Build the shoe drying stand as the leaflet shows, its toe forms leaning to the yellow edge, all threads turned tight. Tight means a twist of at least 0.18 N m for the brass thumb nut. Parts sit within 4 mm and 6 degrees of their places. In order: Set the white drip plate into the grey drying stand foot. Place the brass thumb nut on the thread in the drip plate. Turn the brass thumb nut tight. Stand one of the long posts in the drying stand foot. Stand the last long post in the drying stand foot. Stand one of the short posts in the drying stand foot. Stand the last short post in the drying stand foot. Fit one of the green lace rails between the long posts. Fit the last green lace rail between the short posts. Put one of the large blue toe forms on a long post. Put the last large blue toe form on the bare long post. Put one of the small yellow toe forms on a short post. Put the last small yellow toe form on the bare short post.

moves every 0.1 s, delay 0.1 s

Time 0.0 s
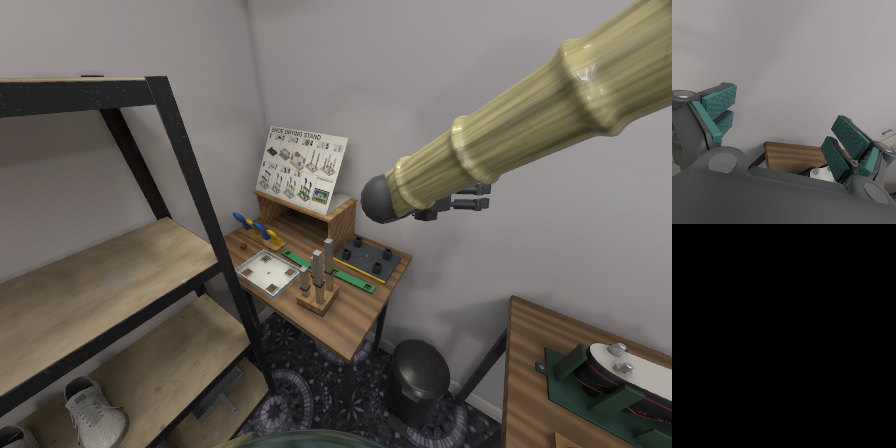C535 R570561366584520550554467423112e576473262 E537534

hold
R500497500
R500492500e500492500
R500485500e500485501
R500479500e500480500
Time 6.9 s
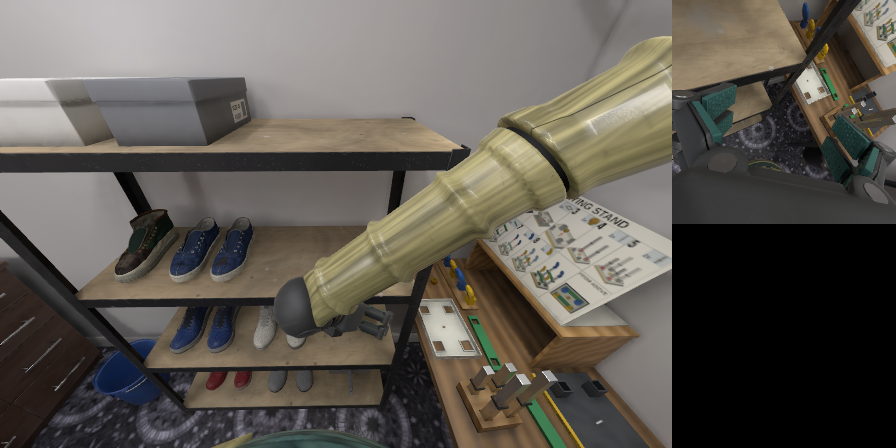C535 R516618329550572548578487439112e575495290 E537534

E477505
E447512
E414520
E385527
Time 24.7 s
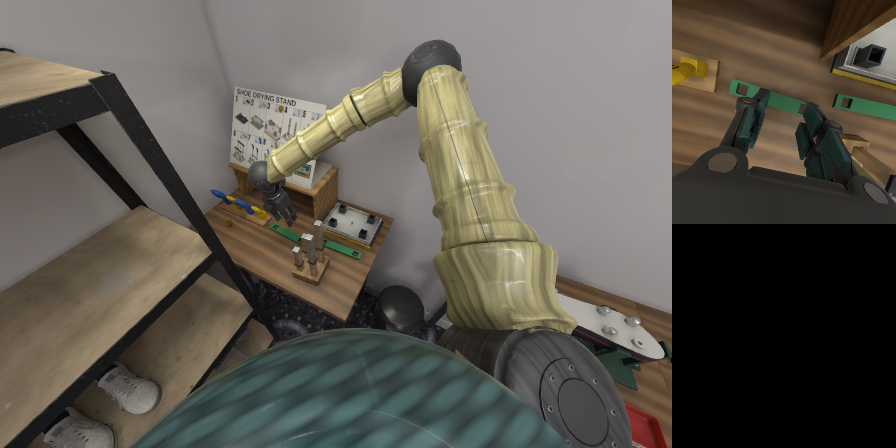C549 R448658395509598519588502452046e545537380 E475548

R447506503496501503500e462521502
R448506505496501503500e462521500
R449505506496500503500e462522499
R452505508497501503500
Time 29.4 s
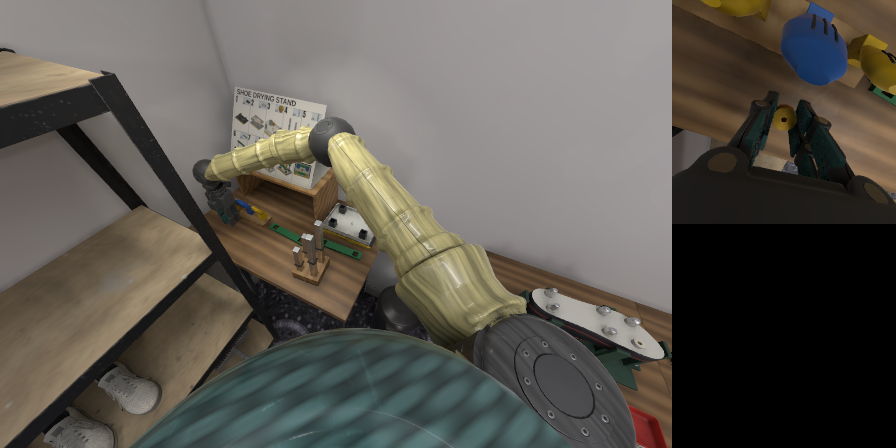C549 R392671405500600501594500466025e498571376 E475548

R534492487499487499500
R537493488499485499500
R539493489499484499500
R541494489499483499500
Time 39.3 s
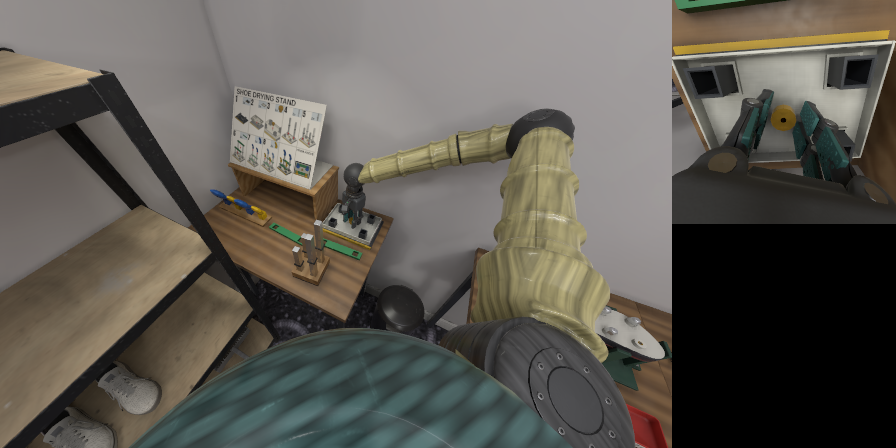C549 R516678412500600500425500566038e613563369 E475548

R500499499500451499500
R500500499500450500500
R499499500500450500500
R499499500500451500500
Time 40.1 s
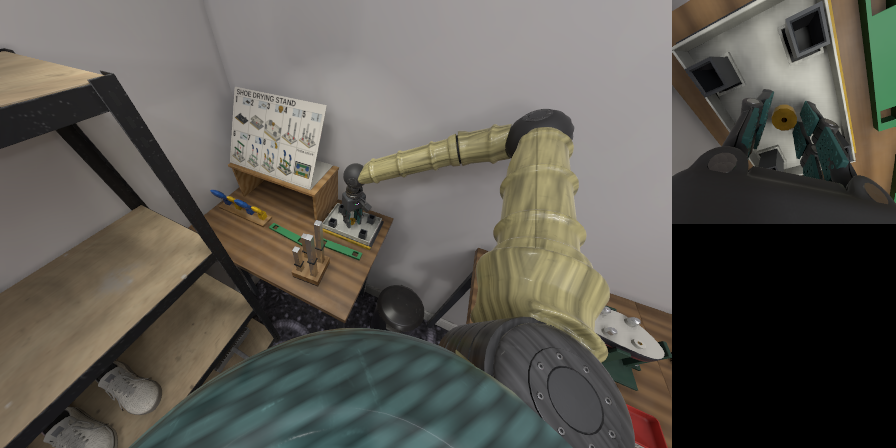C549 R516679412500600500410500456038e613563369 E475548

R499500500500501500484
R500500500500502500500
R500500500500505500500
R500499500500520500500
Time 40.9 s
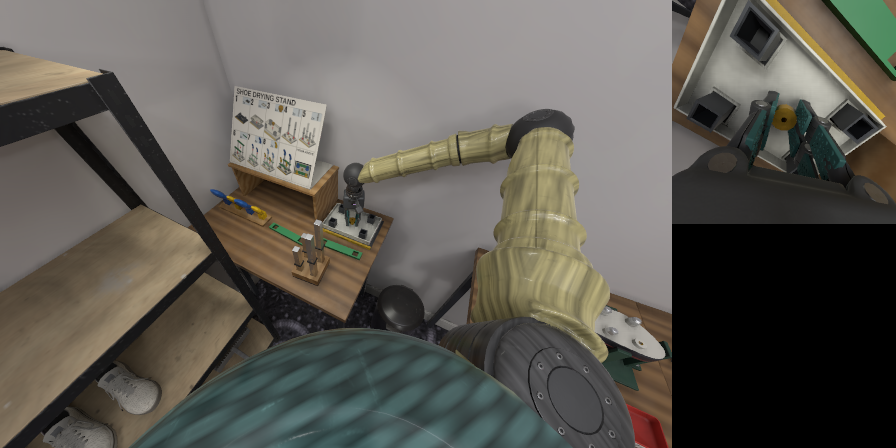C549 R516678412500600500401500515025e613563369 E475548

R499499499501549500500
R499499500500550501500e503504499
R500499500500550501500
R500499500500549501500
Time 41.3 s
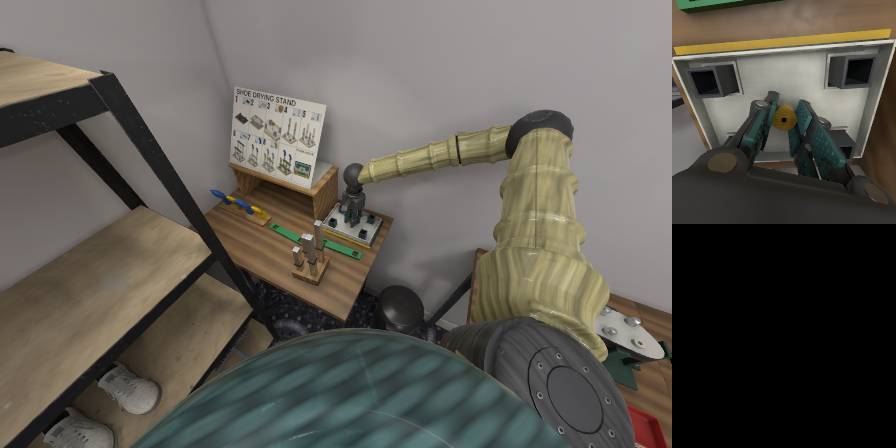C549 R516679412500600500439500579025e613564369 E475548

R499499500501549500500
R499499500501550500500
R499499500500550500500
R499499500500549501500e502502499
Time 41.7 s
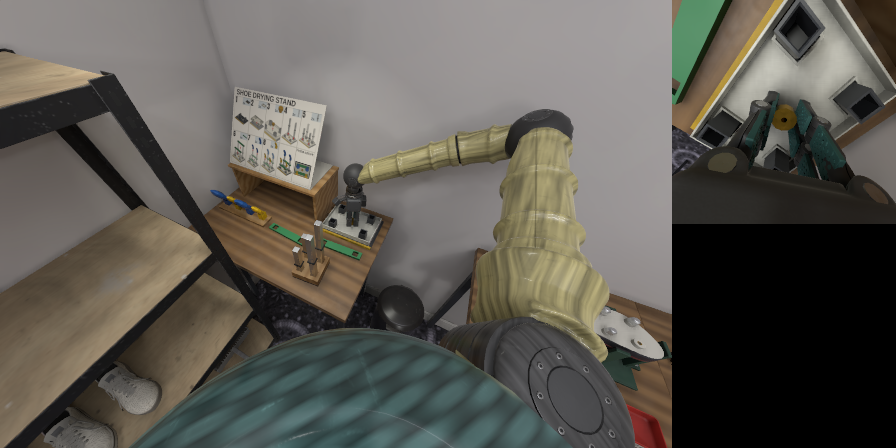C549 R516679412500600500510500600025e613563369 E475548

R499499500501549500500
R500499500501549500500
R499499500501550500500
R499499500501550500500e502501499
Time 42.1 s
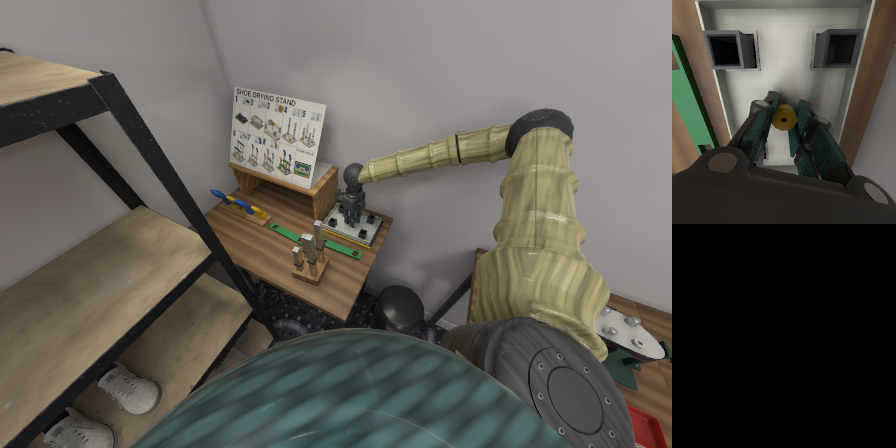C549 R516678412500600500575500566025e613563369 E475548

R499499500501550500500
R500499500501549500500
R500499500501550500500
R500499500501549500500e503503499
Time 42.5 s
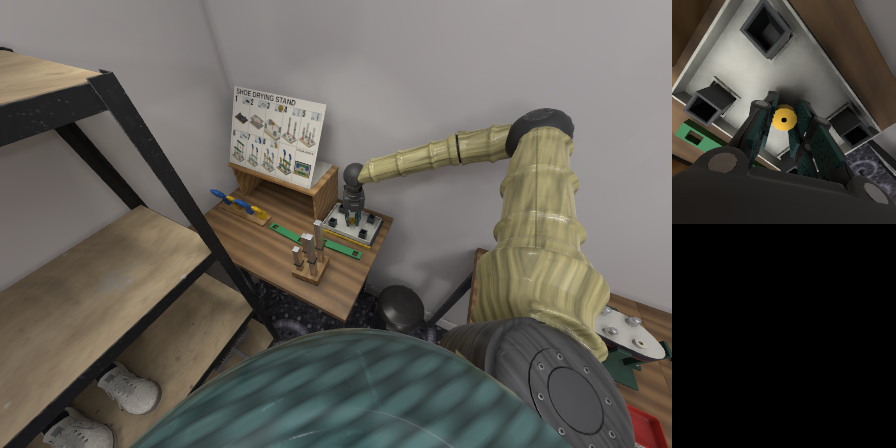C549 R516678412500600500600500495025e613563369 E475548

R500499500501549500500
R500499500501550500500
R499499500501550500500
R499499500500549500500
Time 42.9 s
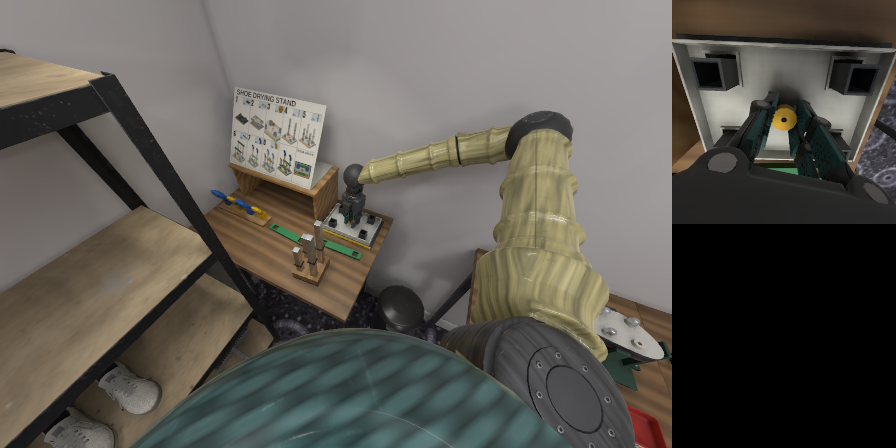C549 R516679412500600500569500428025e613564369 E475548

R500499500500549501500
R500499500501550500500
R500499500501540500500e502502499
R500499500500520500500
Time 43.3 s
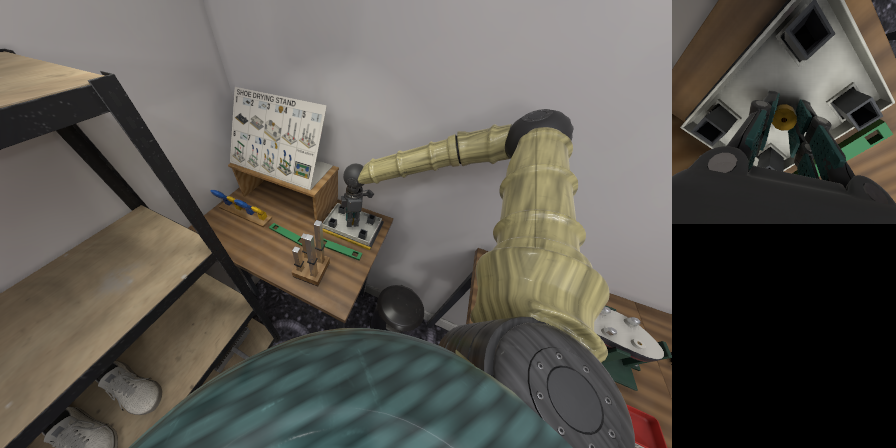C549 R516679412500600500502500400025e613564369 E475548

hold
hold
R500499500501497500513
R500499500501491500500
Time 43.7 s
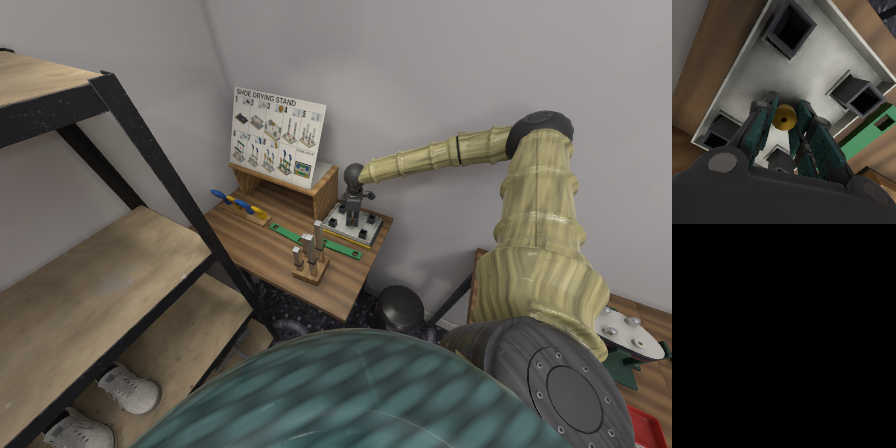C549 R516679412500600500492500400025e613564369 E475548

R500499500500475499500
R499499499500459499500
R499500499500452500500
R500500499499450500500
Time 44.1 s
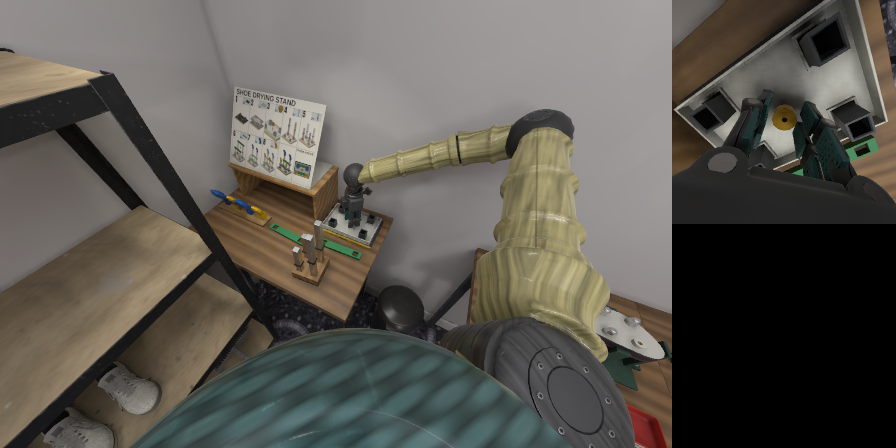C549 R516678412500600501537501407038e613563369 E475548

R500500499499450500500e500501500
R499500500500450500500
R500500500500451500500
R500499499500451500500e500501500
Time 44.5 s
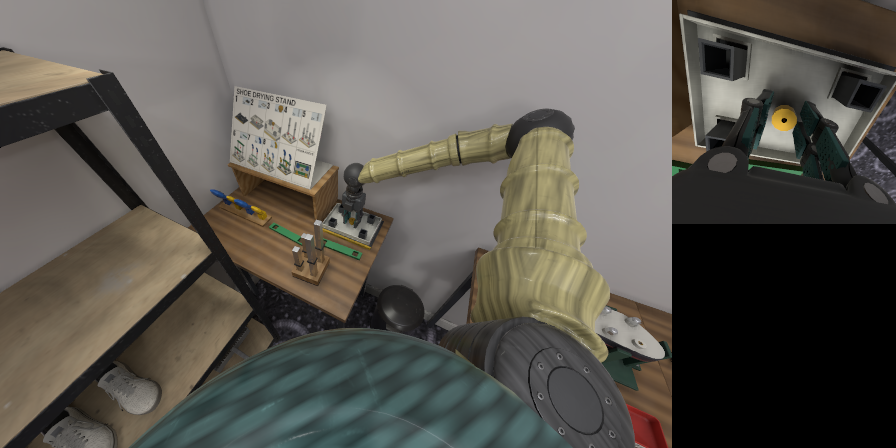C549 R516678412500600500591500459038e613563369 E475548

R500499499500450500500
R500499500500451500500
R499499500500451500500e500501500
R499500500500451500500
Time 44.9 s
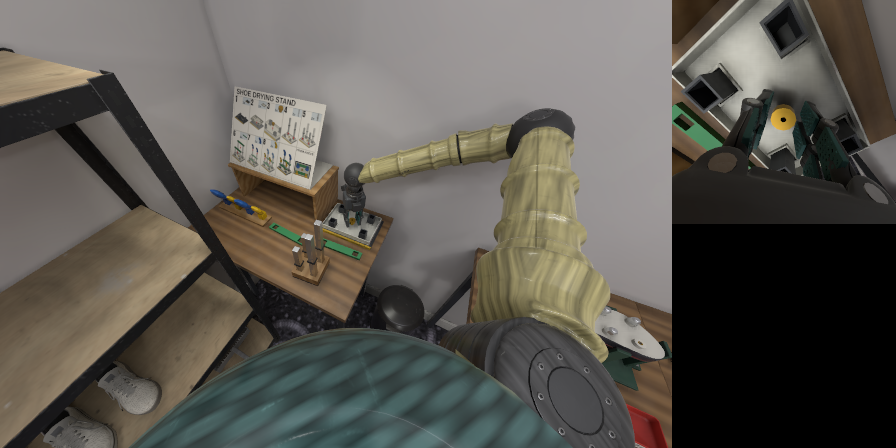C549 R516678412500600500595500532038e613563369 E475548

R500500499500450500500
R500499499500450500500
R499499500500451499500e501502500
R499500500500451499500
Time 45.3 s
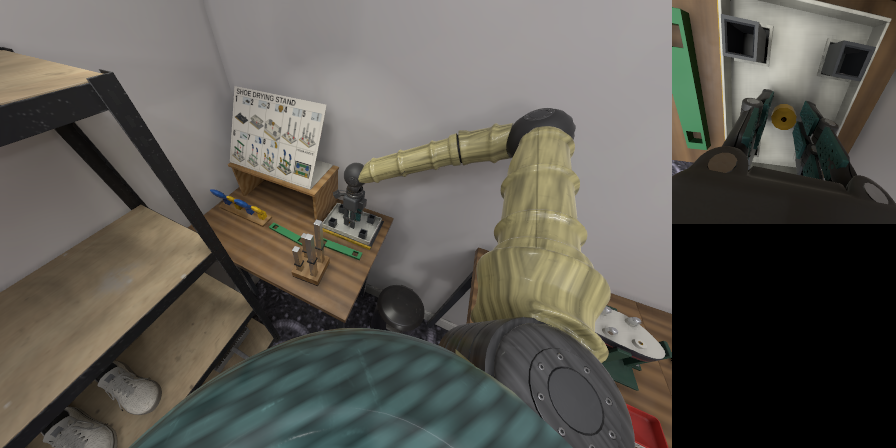C549 R516678412500600500546500589038e613563369 E475548

R500500499500450500500
R499499500500450500500
R499499500500451500500
R499500499500451500500
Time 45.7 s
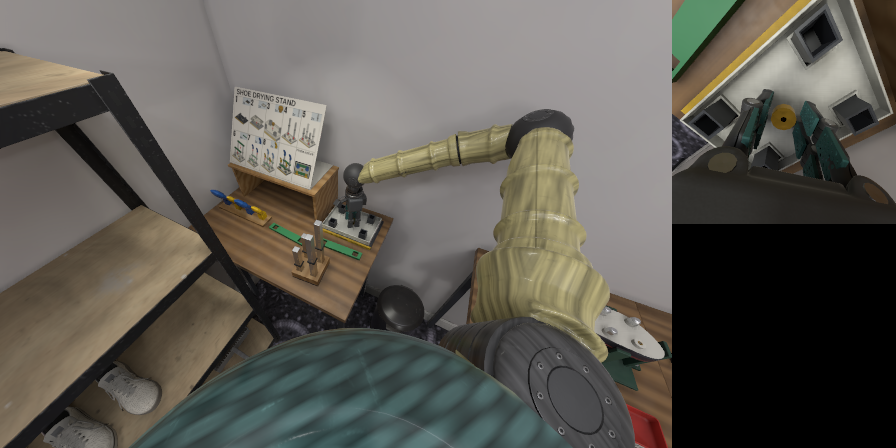C549 R516678412500600500472500596038e613563369 E475548

R500500499500450500500e502501499
R500499500499451500500
R500499500499451499500
R500500500500451499500
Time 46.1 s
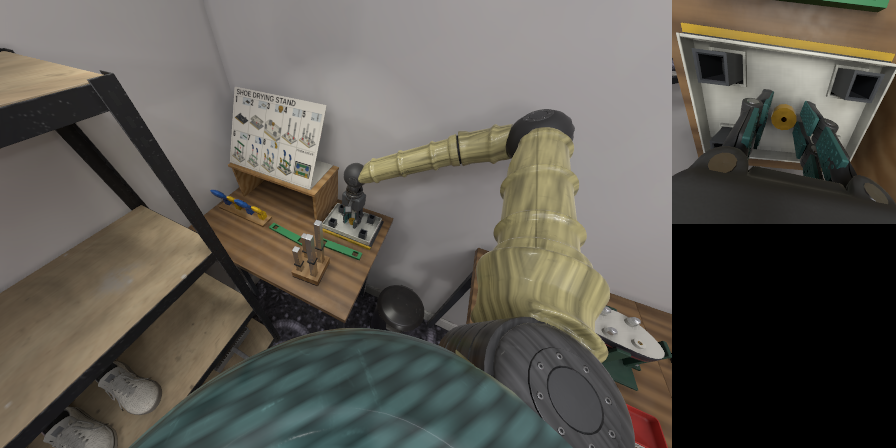C549 R516678412500600500414500551038e613563369 E475548

R499500499500451500500e502502499
R499499499500450500500
R500500500500451500500
R500500500500465500500
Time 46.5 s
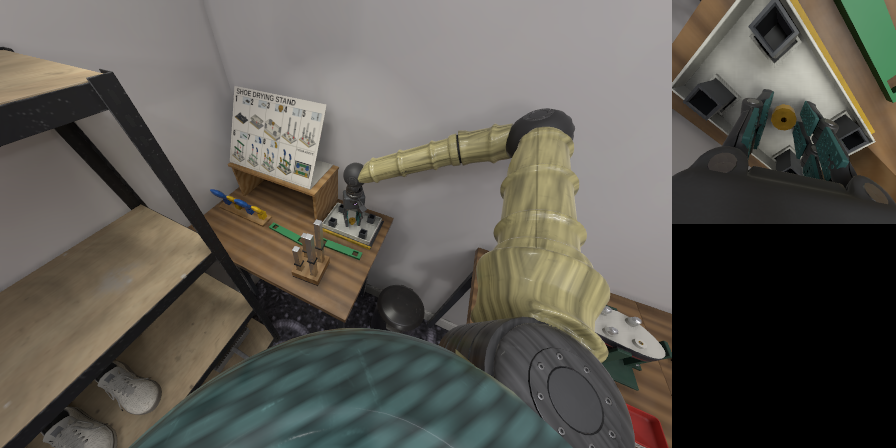C549 R516678412500600500403500477038e613563369 E475548

R500499499500486500500
hold
R499499500500500500500
R499500500
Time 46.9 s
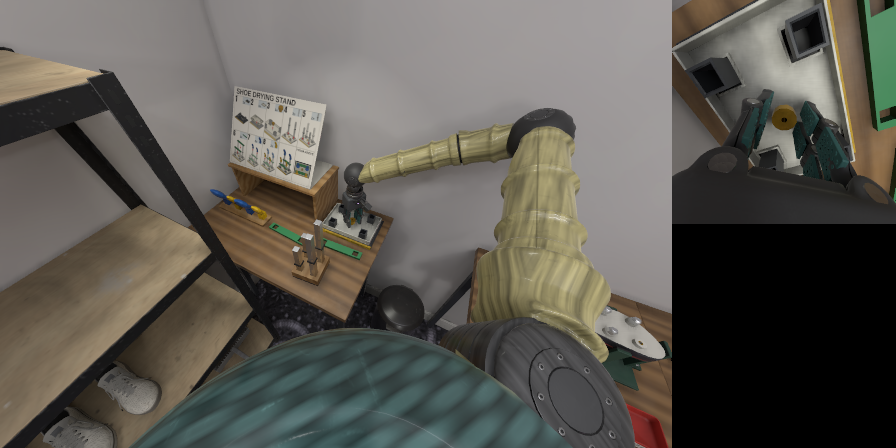C549 R516678412500600500410500457038e613563369 E475548

R499500500500500500484
R500500499500502500500
R500499499500506500500
R500499499500520500500
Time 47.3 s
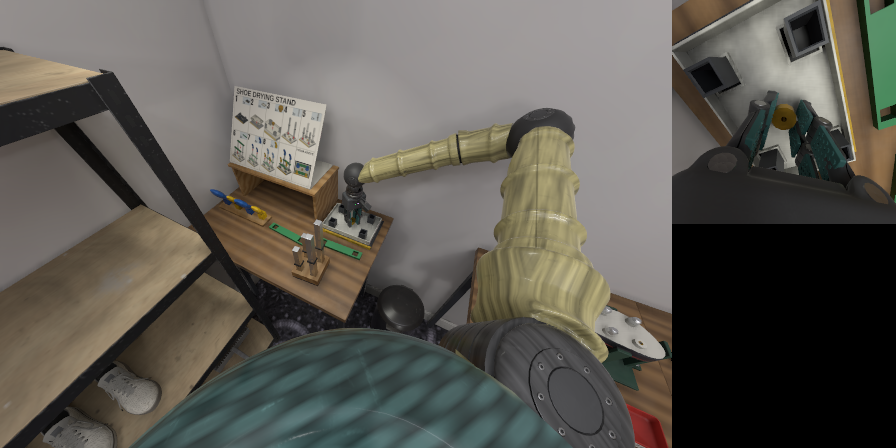C549 R516678412500600500409500459027e613563369 E475548

R500499499500537500500e501503500
R500499499500547500500
R500499499500550500500
R500499499500550500500
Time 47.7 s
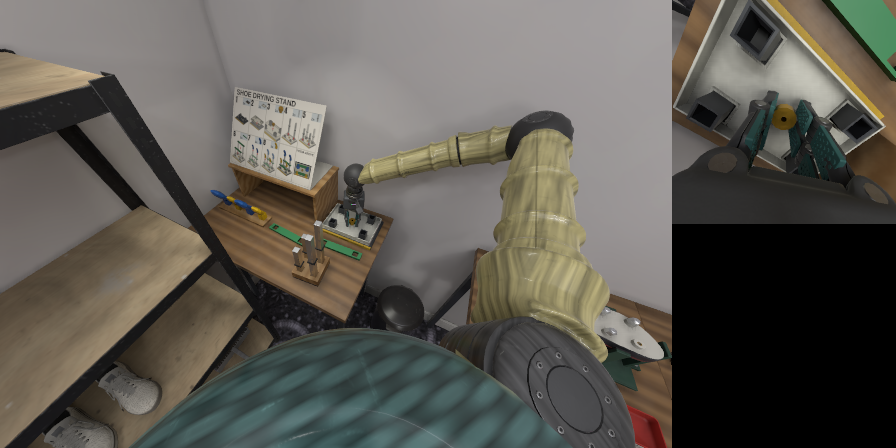C549 R516679412500600500401500514027e613564369 E475548

R500499499500550500500
R499499499500549500500e500502500
R499499499500550500500
R499499499501550500500
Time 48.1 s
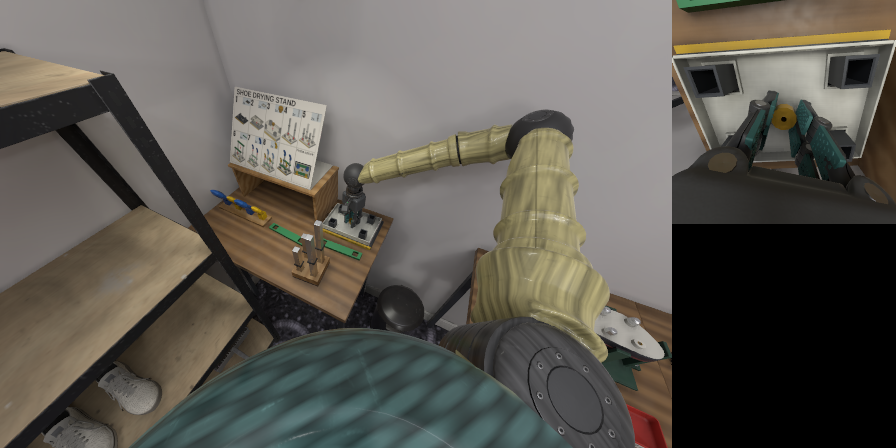C549 R516678412500600500438500579027e613564369 E475548

R499499499501549500500
R499499499500549500500
R499499500500550500500e503504499
R499499500501550500500
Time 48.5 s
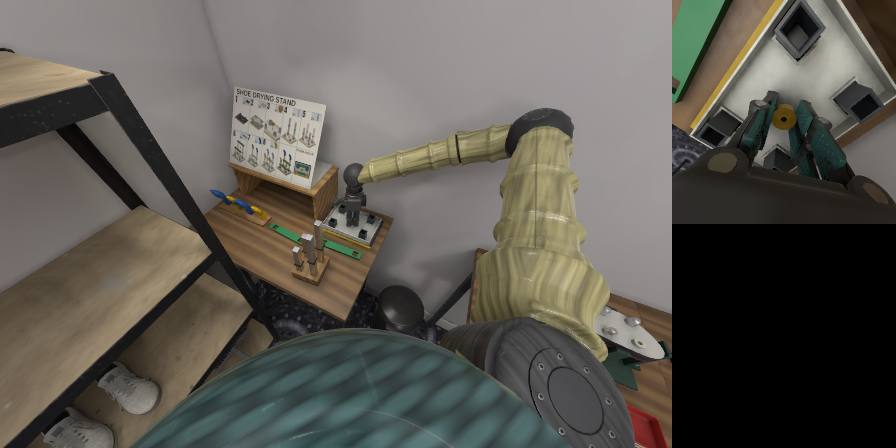C549 R516679412500600500509500600027e612563369 E475548

R499499500501550501500
R499499500501549500500
R499499500501549500500
R499499500501550500500
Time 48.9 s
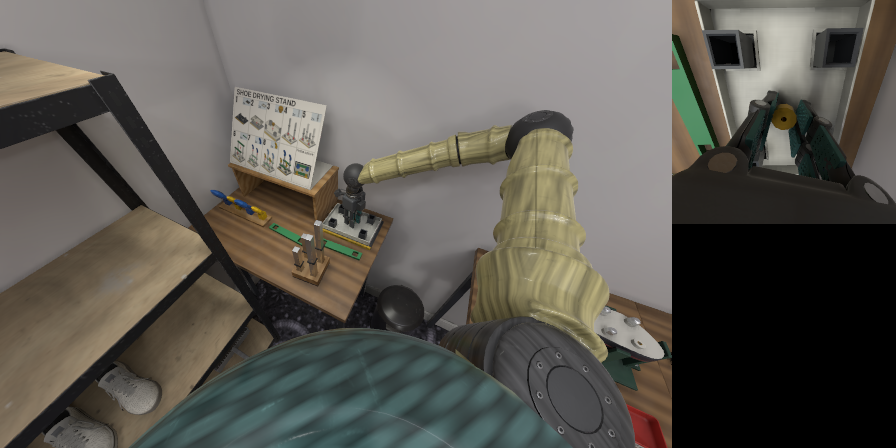C549 R516679412500600500575500566027e613564369 E475548

R499499500501550500500
R499499500501549500500e500502500
R499499500501549500500
R499499500501549500500
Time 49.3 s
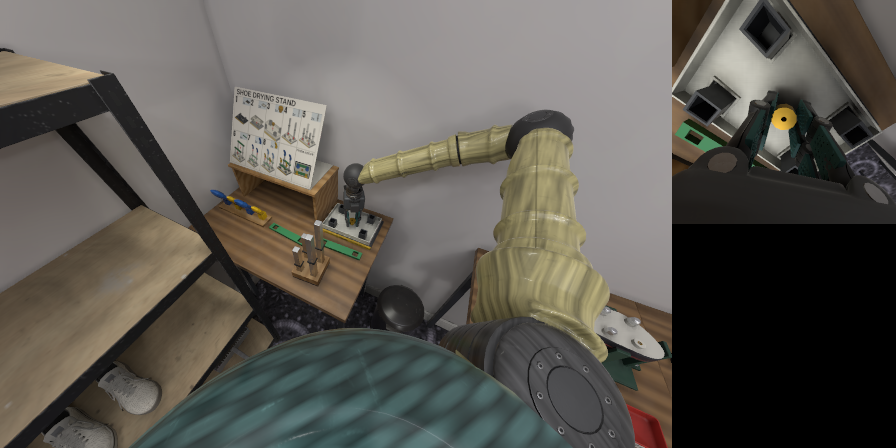C549 R516679412500600500600500495027e613564369 E475548

R499499501501549500500
R500499501501550500500
R500499501501550500500e502501499
R500499501501550500500
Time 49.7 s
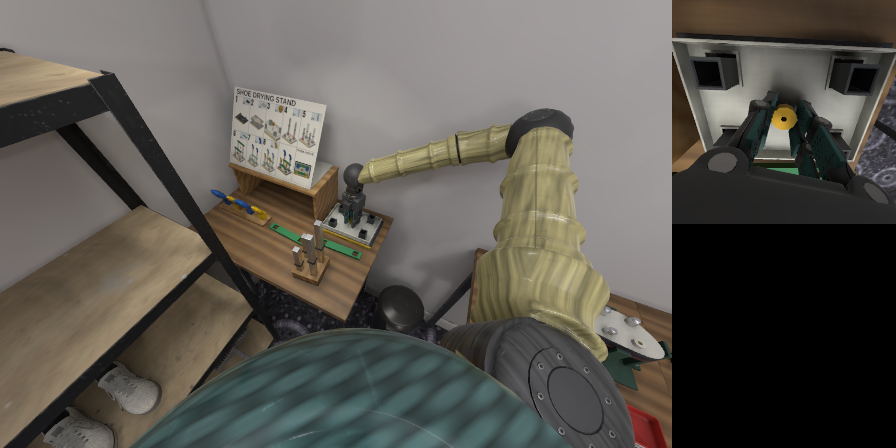C549 R516679412500600500569500428027e613563369 E475548

R500499500501550500500
R500499500501550500500
R500499500501540500500
R500499500501520500500
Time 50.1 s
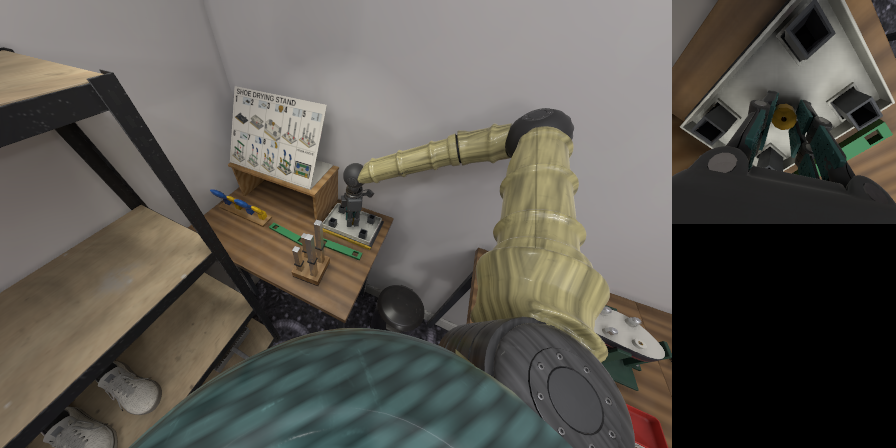C549 R516678412500600500503500400027e613563369 E475548

hold
hold
R500499500500498500511
R500499500500492500500e503504499
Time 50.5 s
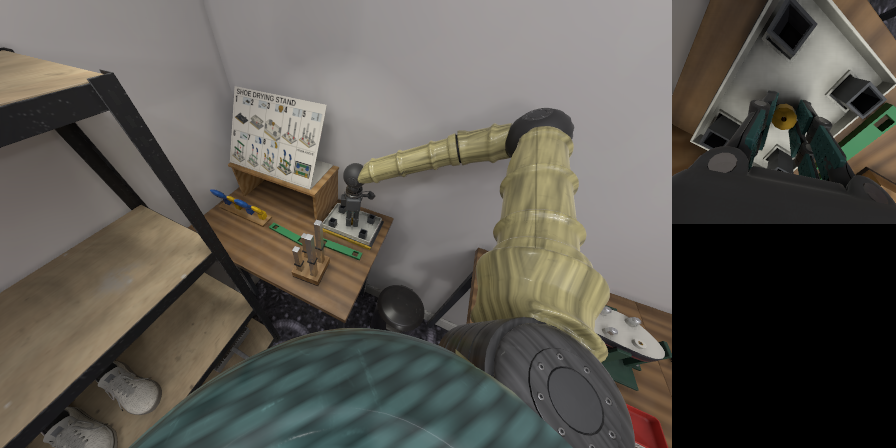C549 R516678412500600500493500400027e612563369 E475548

R500499500501475500500
R500499500500459500500
R500499500500452500500
R500499500500450500500
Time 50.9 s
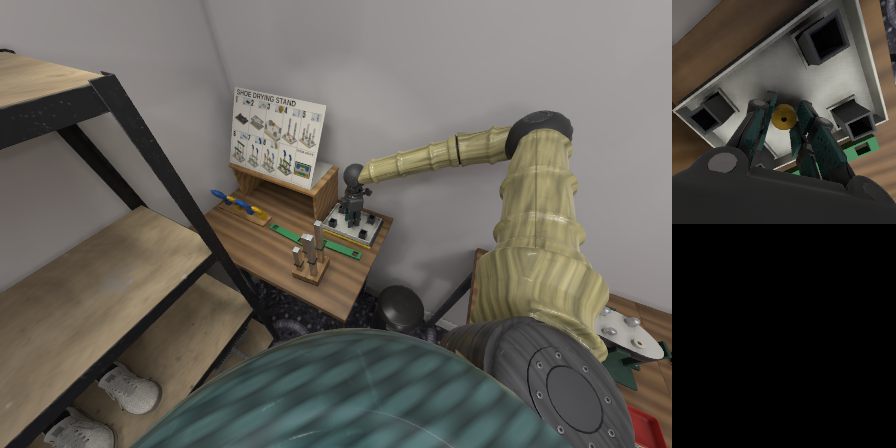C549 R516679412500600500536500407036e613564369 E475548

R500499499500450500500
R499499499500451500500e500502500
R499500500500451500500
R500500500500451500500
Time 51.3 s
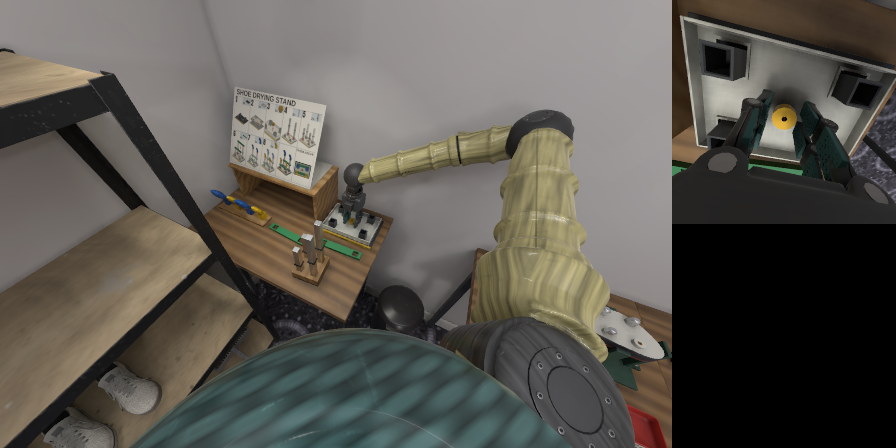C549 R516678412500600500591500458038e613564369 E475548

R500499500500451500500
R500500499500452499500
R499500499500451499500e501503500
R499499499500451500500
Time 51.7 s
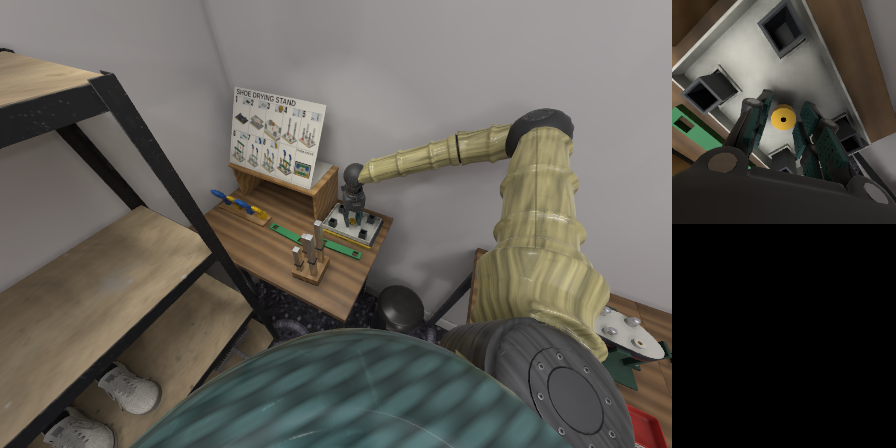C549 R516679412500600500595500531038e613563369 E475548

R500500500500451500500
R500499500500451500500
R499499500500451500500
R499499500500451500500
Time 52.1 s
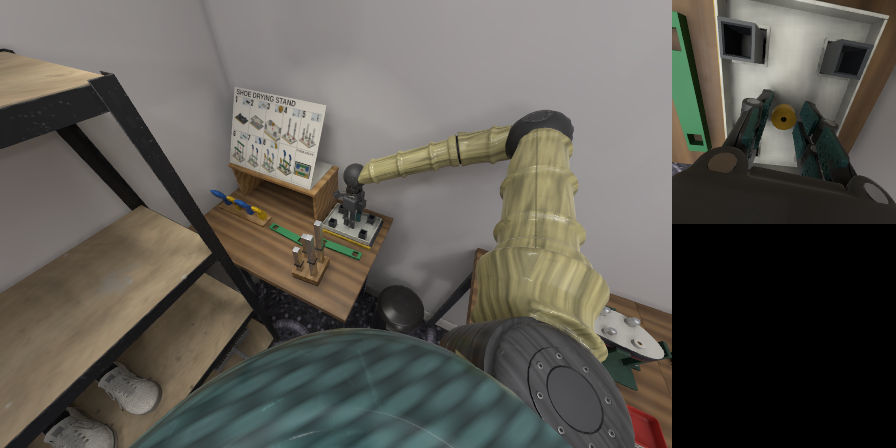C549 R516679412500600500548500588038e613564369 E475548

R500500499500451500500e500502500
R500500499499452499500
R500500499499451499500
R499499500500451500500
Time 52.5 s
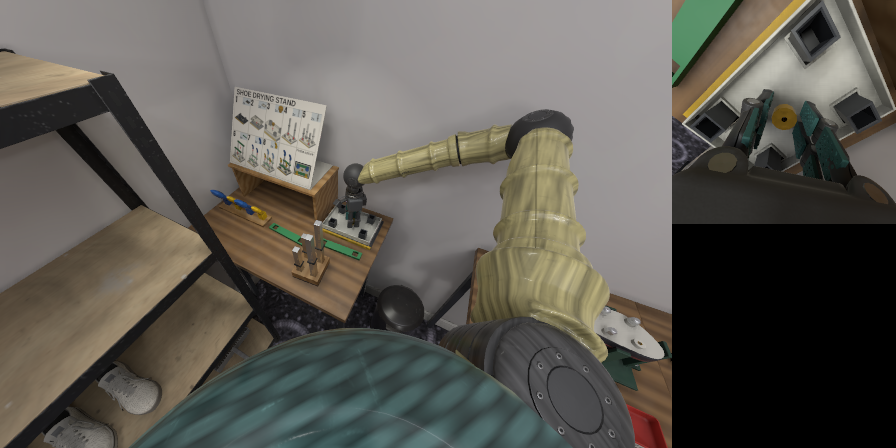C549 R516679412500600500476500597038e613564369 E475548

R500499500500451500500e502502499
R500499500500454500500
R500500499500472500500
hold
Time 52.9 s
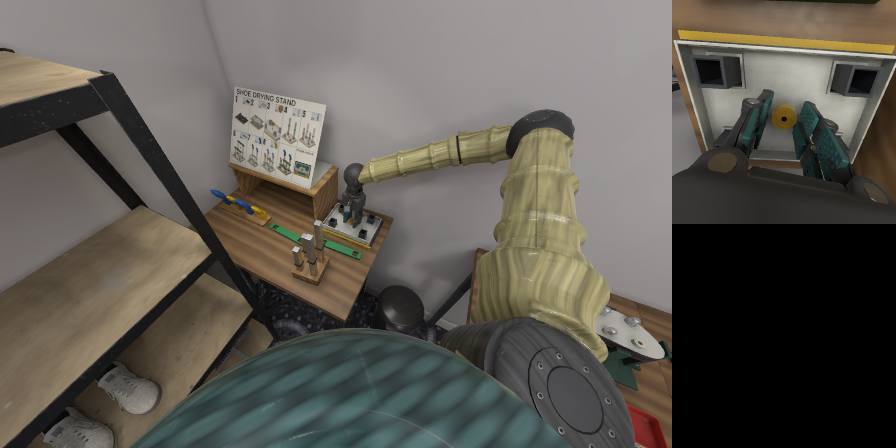C549 R516678412500600500420500559038e613564369 E475548

R499500499500499500500
hold
R500500500500501500484
R500499500500503500500
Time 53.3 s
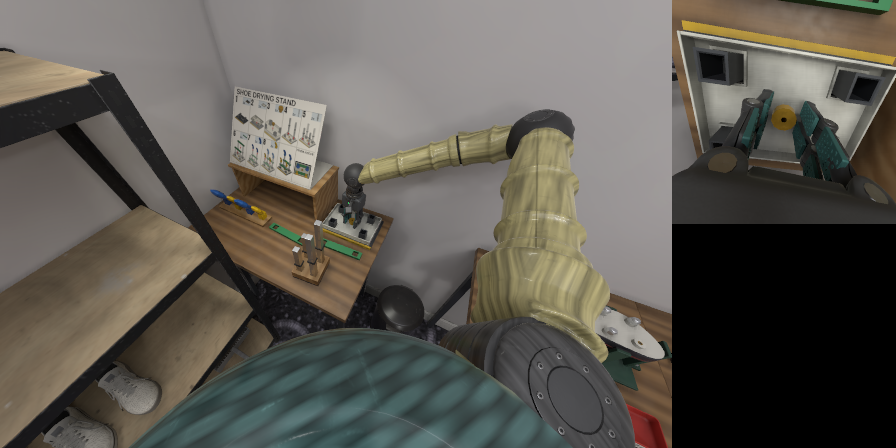C549 R516678412500600500418500557038e613564369 E475548

R500499500500508500500
R499499500500524500500
R499499500500541500500
R499499500500548500500e500500500
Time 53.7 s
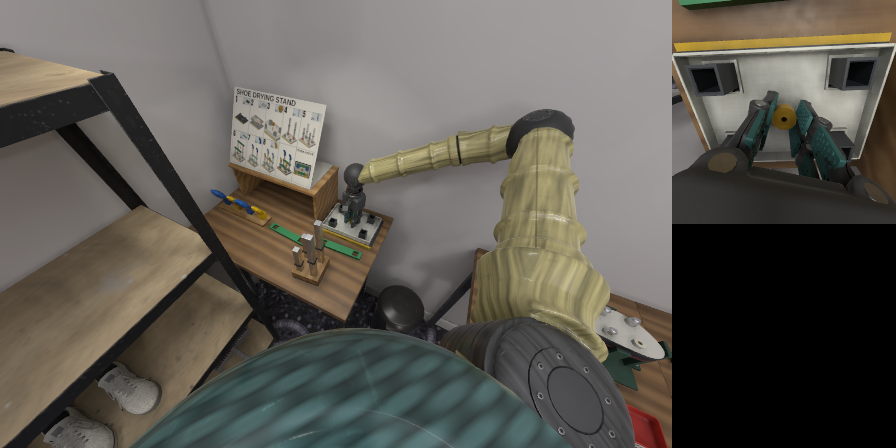C549 R516678412500600500436500576027e613563369 E475548

R499499500500549500500
R499499500500549500500
R499499500500549500500e501503500
R499499500501549500500
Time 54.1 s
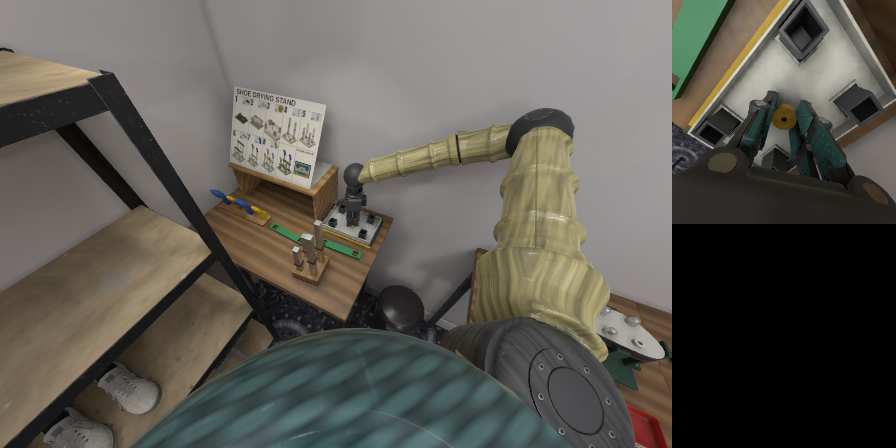C549 R516678412500600500505500600027e612563369 E475548

R499499500501549500500
R499499500501549500500
R499499500501549500500
R499499500501549500500
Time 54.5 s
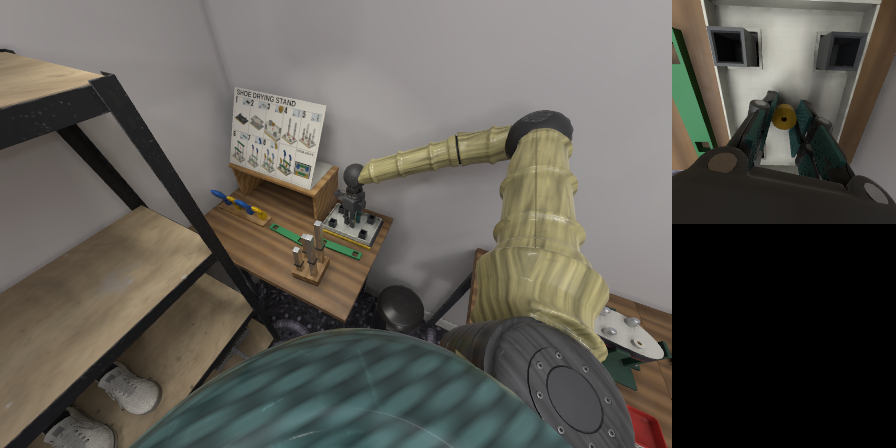C549 R516679412500600500572500569027e613564369 E475548

R499499500501549500500e502502499
R499499500501549500500
R500499500501549500500
R500499500501549500500
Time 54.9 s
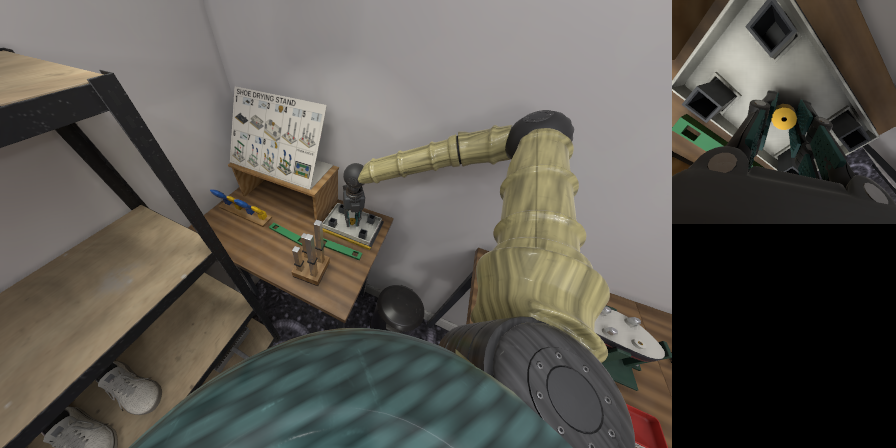C549 R516679412500600500600500501027e613564369 E475548

R500499500501549500500
R500499500500549500500
R500499500500549500500e500501500
R500499500500549500500
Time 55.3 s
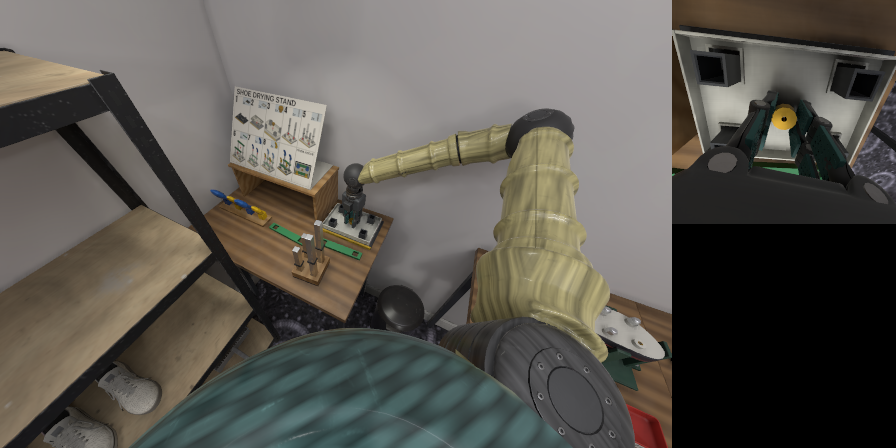C549 R516679412500600500574500433027e613563369 E475548

R500499500501549500500
R500499500501549500500e500500500
R500499500500545500500
R500499500500529500500
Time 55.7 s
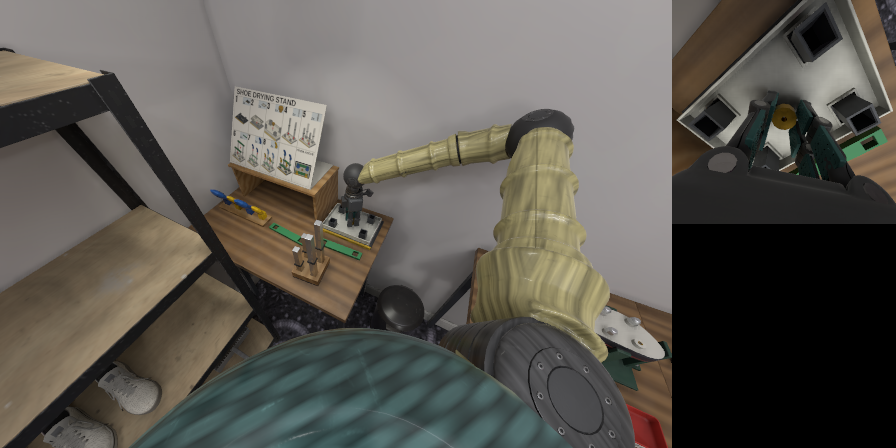C549 R516679412500600500509500400027e613563369 E475548

hold
hold
hold
R500499500500497500511
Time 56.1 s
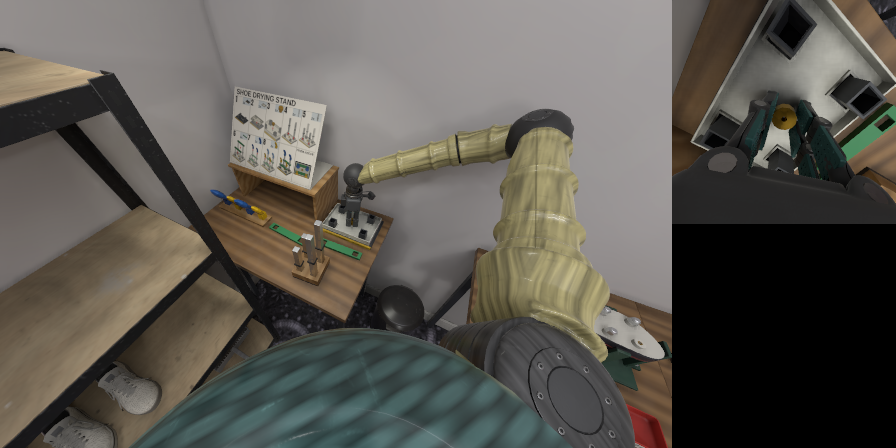C549 R516679412500600500492500400027e613563369 E475548

R500499500500491500500
R500499499500475500500
R500499499500459500500e502502499
R500499499500452500500
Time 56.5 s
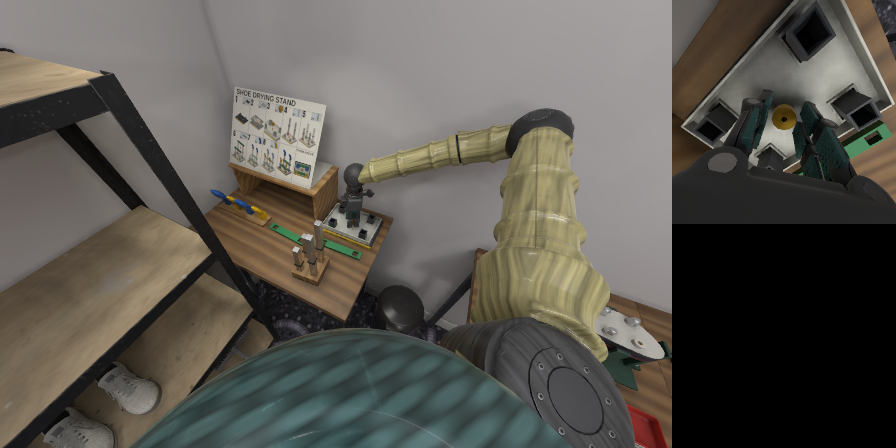C549 R516678412500600500519500402038e613563369 E475548

R500500499500452500500
R499500500500451500500
R499500500500451499500e501503500
R499499500500451499500
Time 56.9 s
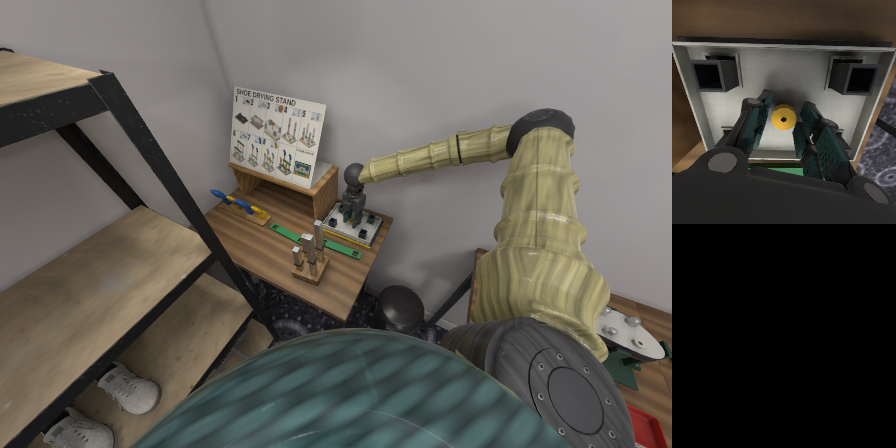C549 R516678412500600500581500442038e613563369 E475548

R500500499500451500500
R499499500500451500500
R499499500500451500500
R499499500500451500500
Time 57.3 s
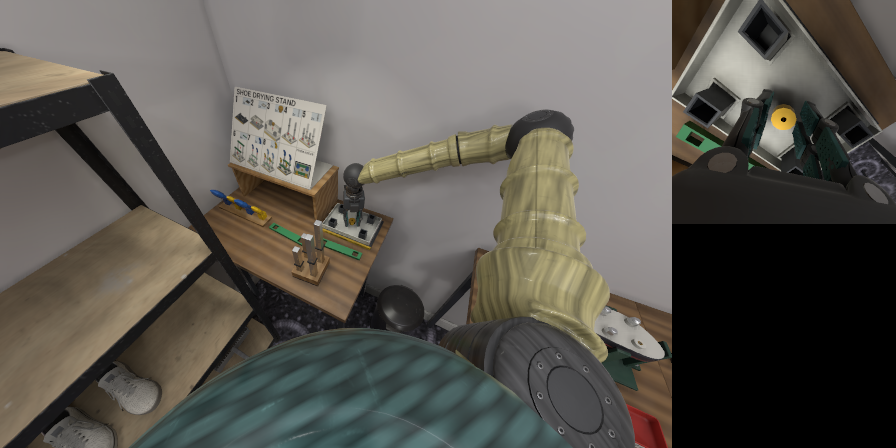C549 R516678412500600500599500512038e613564369 E475548

R500500499500451500500
R500500499500451500500e500502500
R500500499500451499500
R500499499500451499500
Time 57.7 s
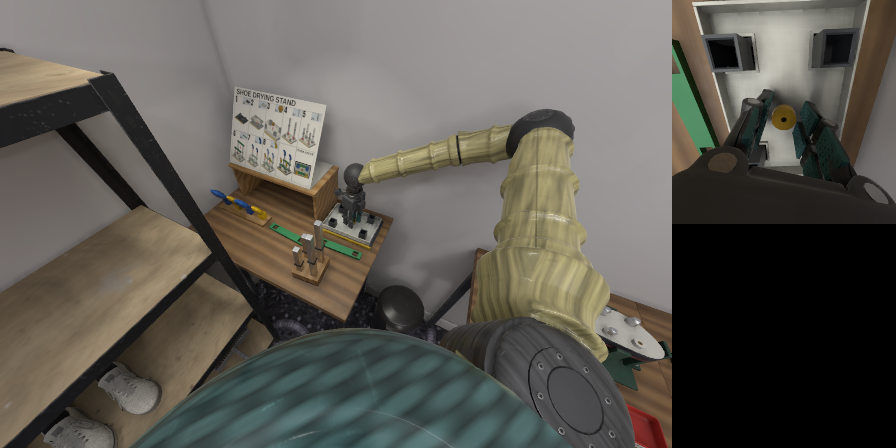C549 R516678412500600501564500577038e613563369 E475548

R499499500499451500500e500501500
R500499500499451500500
R500500500500452500500
R499500500500451500500
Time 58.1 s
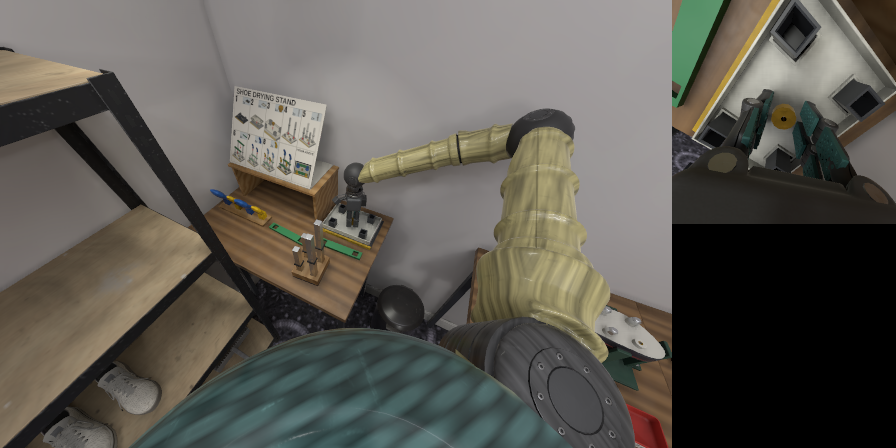C549 R516678412500600500494500600038e613563369 E475548

R499500499500451499500e501502500
R500499499500451499500
R500500499500454500500
R499499500500472500500
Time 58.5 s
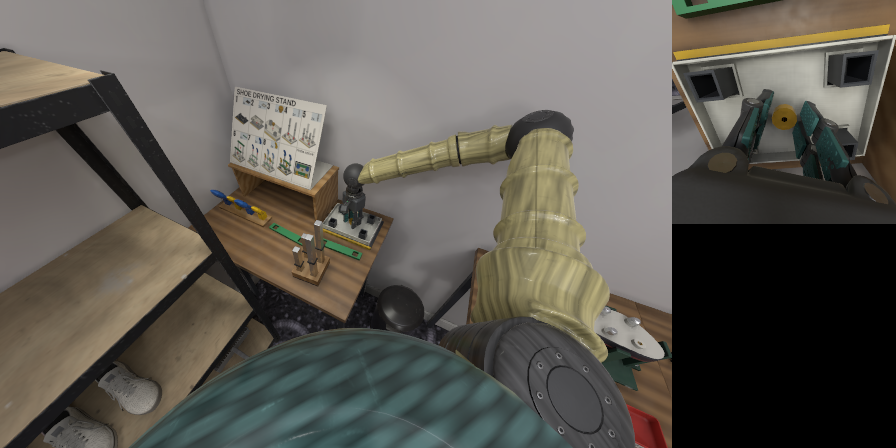C549 R516679412500600500428500569038e613564369 E475548

R500499500500491500500
R500499500500499500500
hold
R499500499500501500484
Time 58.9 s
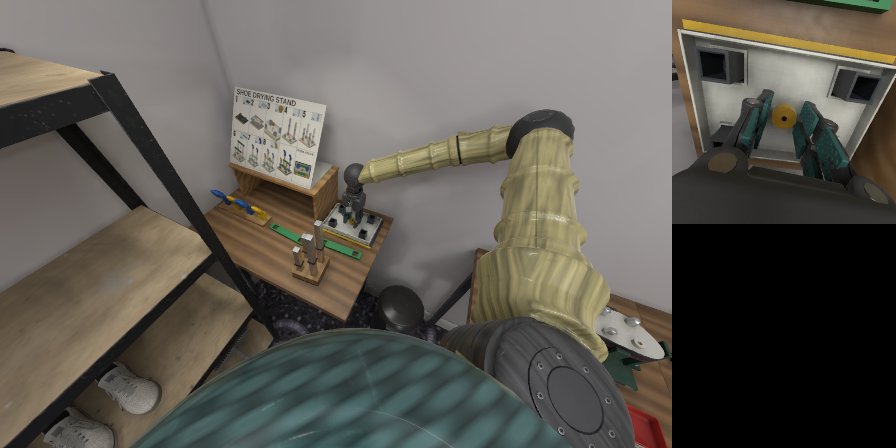C549 R516678412500600500418500557038e613564369 E475548

R499500499500503500500
R499500500500508500500
R500499500500524500500
R500499500500541500500
